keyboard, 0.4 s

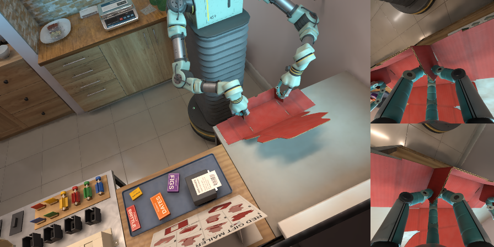R 162 959 691, 27 96 11, 94 -29 21, 0, tips 0 -7 145, 5 5 145, -4 6 146. L 384 958 786, -26 96 -12, 87 29 39, 0, tips 0 8 145, 4 -5 146, -6 -5 146. Base. Camera 1802, -13 82 56, 99 16 0

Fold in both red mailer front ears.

R> d22 f2 w18 k6 q29 l3 z32 thumb 0 0 1 L> a32 f5 w1 k6 e33 z34
